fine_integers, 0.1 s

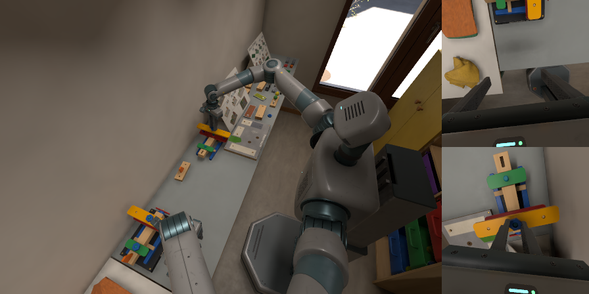R 664 -350 141, 0 0 -100, 91 -42 0, 29. L 430 393 298, 0 0 -100, 0 -100 0, 128. Base. Camera 273 511 1052, 24 -60 -76, -93 -36 0
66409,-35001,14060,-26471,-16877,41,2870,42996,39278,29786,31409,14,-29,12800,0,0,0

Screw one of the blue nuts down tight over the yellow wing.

66444,-34951,14091,-26609,-16647,55,70,43004,39313,29781,31409,14,-9,12800,2,12,3
